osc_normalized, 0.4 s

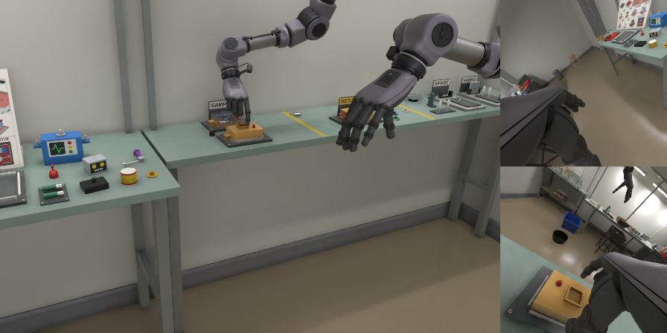R 369 -339 80, -3 1 -100, 14 99 0, 49, tips 15 4 124, 25 93 126, 5 44 74, -11 40 66, -27 38 59. L 435 380 272, 0 0 -100, -100 0 0, 96, tips 15 12 123, 26 -105 124, 5 -106 125, -16 -106 122, -40 -102 103. Base. Camera 1027 1029 587, -41 -81 -41, -90 44 3

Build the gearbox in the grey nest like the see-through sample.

[0.147, -0.143, -0.017, -0.011, -0.011, -0.686, 0.47, 0.001, 0.087, -0.069, -0.002, -0.089, -0.102, 0.000, 0.000, 0.000, 0.000, 0.000, 0.000, 0.000, 0.000, 0.000, 0.000, 0.000, 0.000, 0.000, 0.000, 0.000, -1.00, 0.000, 0.000, 0.000, 0.000, 0.000, 0.000, 0.000, 0.000, 0.000, 0.000, 0.000, 0.000, 0.000, 0.000, 0.000, 0.000, 0.000, 0.000]
